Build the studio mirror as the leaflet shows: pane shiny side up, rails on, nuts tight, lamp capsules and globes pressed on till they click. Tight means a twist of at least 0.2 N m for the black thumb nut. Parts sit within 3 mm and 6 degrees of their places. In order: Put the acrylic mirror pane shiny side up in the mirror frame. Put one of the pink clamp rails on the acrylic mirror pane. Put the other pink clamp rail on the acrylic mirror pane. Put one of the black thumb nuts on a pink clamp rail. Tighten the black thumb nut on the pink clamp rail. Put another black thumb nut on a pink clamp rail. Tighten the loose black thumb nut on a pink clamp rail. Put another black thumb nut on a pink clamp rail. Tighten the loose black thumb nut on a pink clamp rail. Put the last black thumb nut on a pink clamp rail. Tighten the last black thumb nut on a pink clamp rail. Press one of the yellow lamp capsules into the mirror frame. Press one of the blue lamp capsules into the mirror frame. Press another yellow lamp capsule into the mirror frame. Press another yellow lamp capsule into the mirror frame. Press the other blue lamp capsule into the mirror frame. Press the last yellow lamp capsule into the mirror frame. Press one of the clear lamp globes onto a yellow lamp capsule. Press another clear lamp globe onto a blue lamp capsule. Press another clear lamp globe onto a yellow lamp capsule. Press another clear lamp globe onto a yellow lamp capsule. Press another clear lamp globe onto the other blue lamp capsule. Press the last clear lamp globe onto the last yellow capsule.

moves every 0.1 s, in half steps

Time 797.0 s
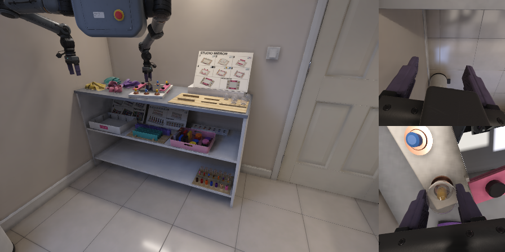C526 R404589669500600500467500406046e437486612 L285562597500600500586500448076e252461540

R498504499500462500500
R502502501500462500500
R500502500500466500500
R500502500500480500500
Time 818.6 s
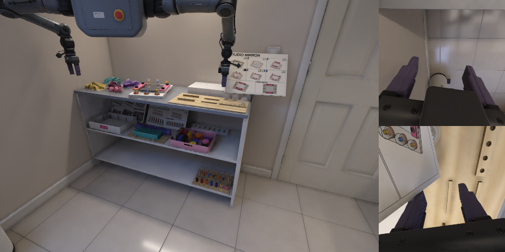C526 R561573570499600500487500401054e542459515 L284562597500600500586500448076e252461540

R588500437500494500500e494498477
R588500437500494500500 Le500500500
R584500439501494498500e499498492
R575504445500494497500e500500503
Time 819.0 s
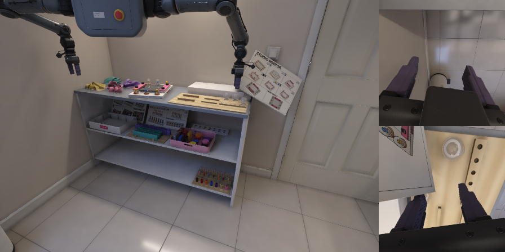C526 R581573556500600501492501400055e542457512 L285562598500600500586500448076e252461540

R562512453498494499500e504504515
R550524464e506508526
R538536470499498502500e509518533
R521536483500498500500
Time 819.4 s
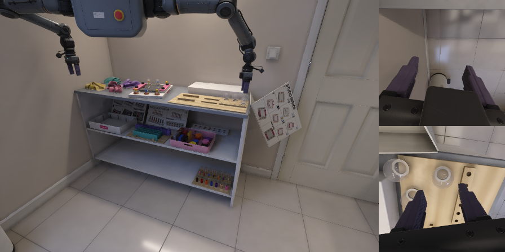C526 R591578549499600500494500400054e543460517 L284562597500600500586500448076e252461540

R509526494
R501516498
hold
hold
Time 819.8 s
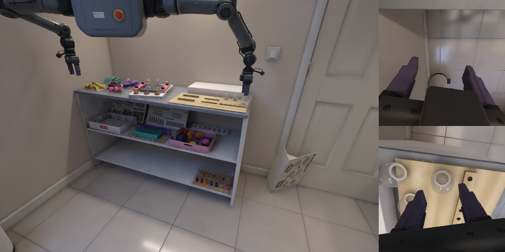C526 R592581549500600500495500400054e543461520 L284562597500600500586500448076e252461540

hold
hold
hold
hold
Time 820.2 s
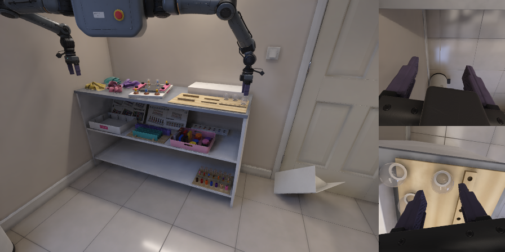C526 R592581548500600500495500400054e543461519 L284562597500600500586500448076e252461540

hold
hold
hold
R500518500
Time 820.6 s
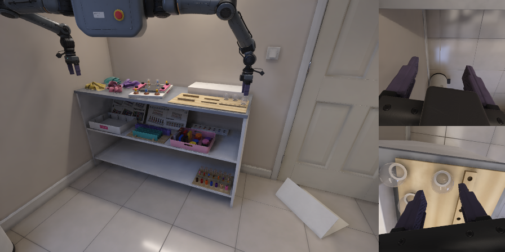C526 R592582548500600500494500400054e543461519 L285562597500600500586500448076e252461540

R500538500e508504540
R500552500e507506559
R501556498
R501542498
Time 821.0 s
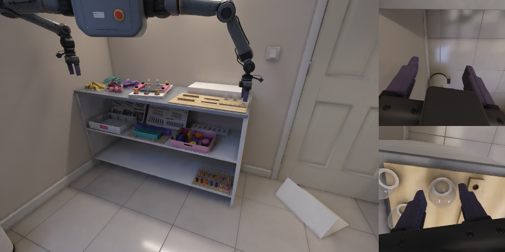C526 R592593548500600500495500400054e544463531 L284562597500600500586500448076e252461540

R500526500
R500514497
hold
hold
hold
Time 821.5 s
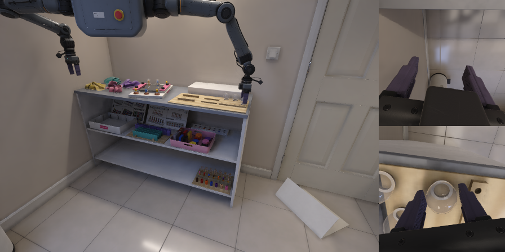C526 R592595548500600500495500400054e544465536 L284562597500600500586500448076e252461540

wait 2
R500500500500500500460
R500500500500500500460
R500500500500500500460
hold
R500500500500500500460
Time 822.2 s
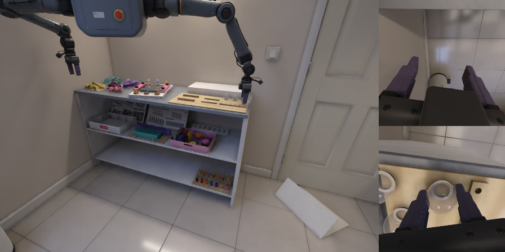C526 R592595548500600500495500400046e544465536 L284562597500600500586500448076e252461540

R500500500500500500490
R500500500500500500490
R500500500500500500490
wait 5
R500480500
R500456500
R498432499e497460444 Le500502500
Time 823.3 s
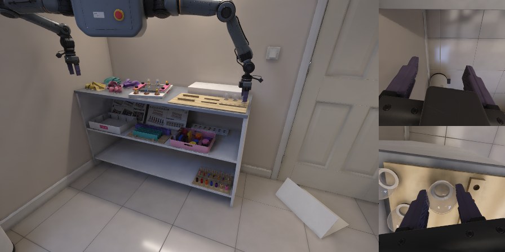C526 R592591548500600500495500400045e544462530 L284562597500600500586500448076e252461540

R493418503
R478422511
R455438522
R434466532
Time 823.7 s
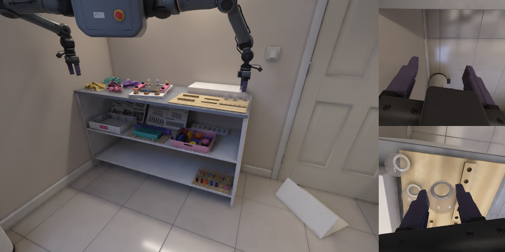C526 R587574551501600500495501400045e543452518 L285562597500600500586500448076e252461540

R416488539
R403500544e495498482
R399502546
R397502545
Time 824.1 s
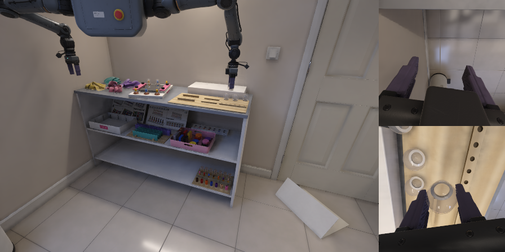C526 R566573560500600500494500400045e541450513 L284562597500600500586500448076e252461540

R397500545
R397500542
R397500542e505514521
R395500538e507518522
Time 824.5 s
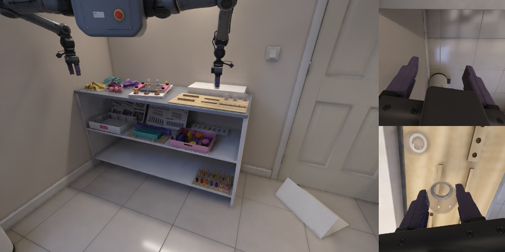C526 R544573569500600500494500400045e542451516 L284562597500600500586500448076e252461540

R395500538e508520530
R395500538
R394502536
R394500533
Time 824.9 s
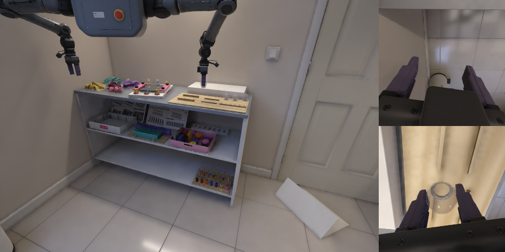C526 R520573577500600500494500400045e544456525 L284562597500600500586500448076e252461540

R392500532
R393500530
R392500529
R391500526
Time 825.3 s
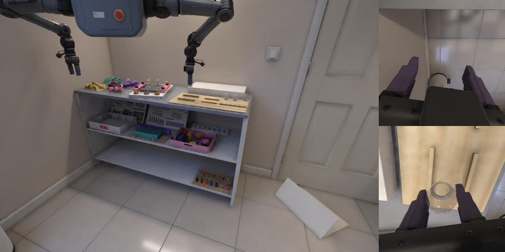C526 R499573583500600500494500400045e544463543 L285562597500600500586500448076e252461540

R391500526
R391500523e461544622
R390500521e449538628
R391500519e436536626
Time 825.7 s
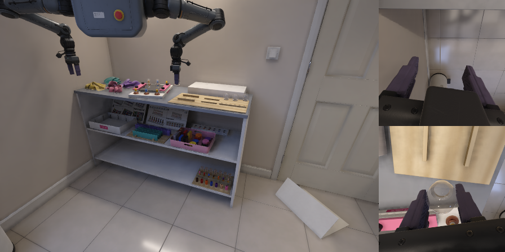C526 R472573588500600500494500400045e536473569 L284562597500600500586500448076e252462540

R390500518e422536621
R390500518e409532615
R389500515e394512616
R389500512e380496611
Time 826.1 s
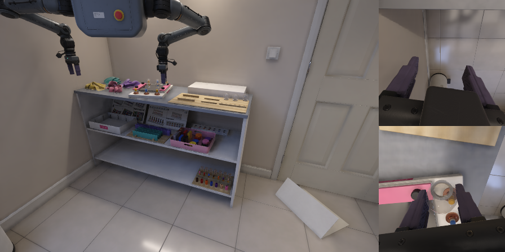C526 R450573591500600500494500400045e516478595 L284562597500600500586500448076e252461540

R389498512e373488597
R388498509e373492577
R389500508e369482564
R391500506e373488548
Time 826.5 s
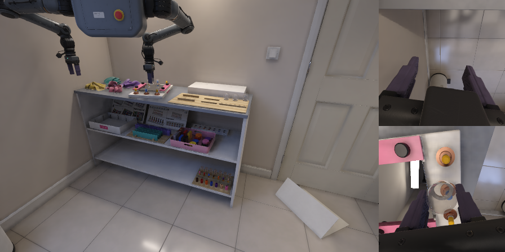C526 R423573594500600500494500400045e487476614 L284562597500600500586500448076e252461540

R395498507500498500500e379490533
R410500503e396482522
R426504504
R439514503
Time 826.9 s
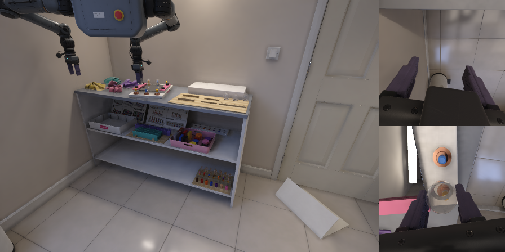C526 R403573595500600500495500400045e464473619 L284562598500600500586500448076e252461540

R446520501
R463524501
R483524503
R497514500
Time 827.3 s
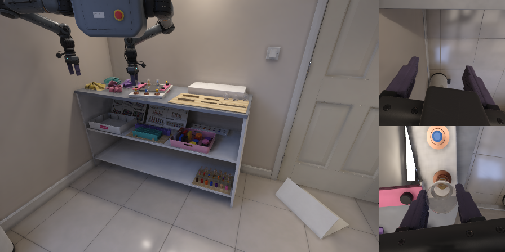C526 R394578595500600500495500400045e456478618 L284562597500600500586500448076e252461540

R500504500
hold
R500500500
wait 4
R500520500
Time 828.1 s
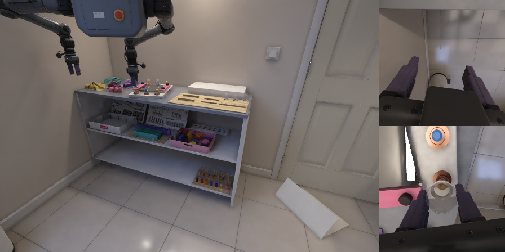C526 R394579595500600500495500400045e456478618 L284562597500600500586500448076e252461540

R498538499
R500538497
R500530500500498500500e491512496
R500520500500484500500
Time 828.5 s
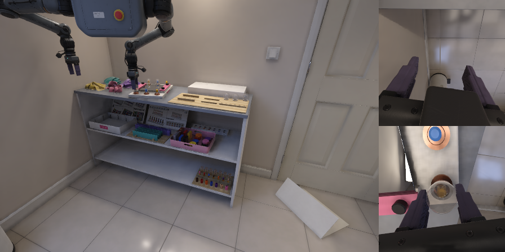C526 R394587595500600500496500400045e455483616 L284562597500600500586500448076e252461540

R500510500500470500500
R500506500500464500500
R500504500500462500500
R500502500500462500500
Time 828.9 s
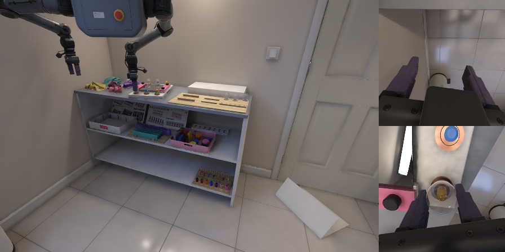C526 R394589595500600500521500402045e453481617 L284562597500600500586500448076e252461540

R500502500500464500500
R500502500500478500500
R500500500
hold
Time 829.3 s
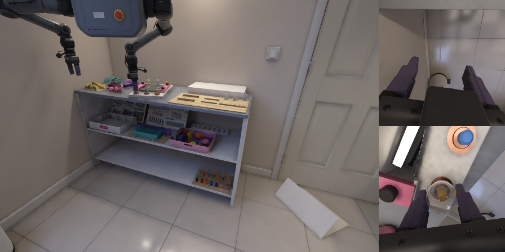C526 R394589595500600500538500407045e452480617 L284562597500600500586500448076e252461540

hold
R500506500
R500512500
R500514500
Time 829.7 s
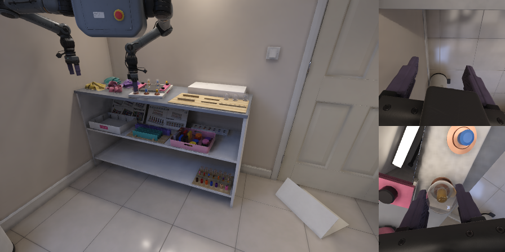C526 R394590595500600500538500407045e452481617 L285562598500600500586500448076e252461540

R500516500
R500520500
R500520500
R500522500
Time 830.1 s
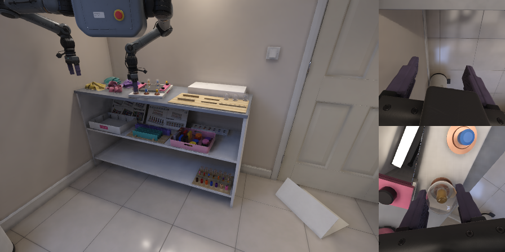C526 R394590595500600500537500407046e452481617 L285562598500600500586500448076e252461540

hold
hold
hold
R500510500e497498500
R500504500
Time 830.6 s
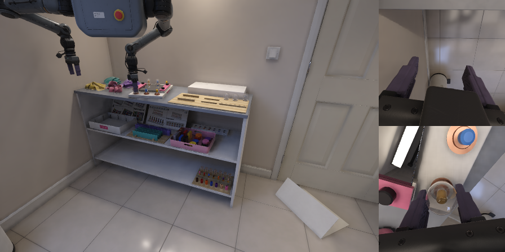C526 R394591595500600500537500407045e452481617 L285562597500600500586500448076e252461540

R500500500
R500496500
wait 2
R500496500500500500510
hold
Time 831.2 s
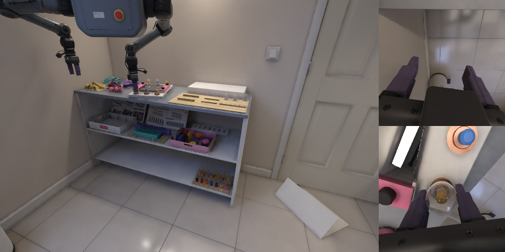C526 R394591595500600500538500407045e452481617 L284562597500600500586500448076e252461540

hold
hold
R502500501
hold
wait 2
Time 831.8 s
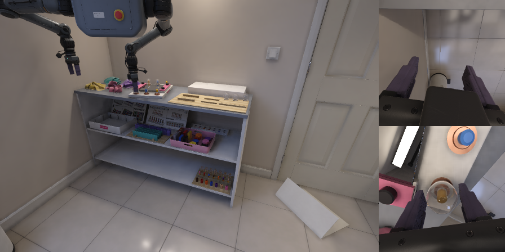C526 R394590595500600500537500407055e452480617 L284562597500600500586500448076e252461540

R500480500
R502458501
R509440501
R519430501500504500500
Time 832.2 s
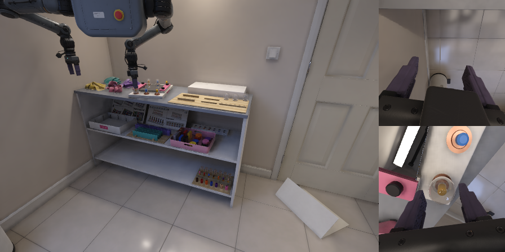C526 R395582595500600500538500407055e454476618 L284562597500600500586500448076e252461540

R542444503500512500500e547458509
R567466506500518500500e568468504
R587484505500520500500e590480497
R599496506500524500500e601488488
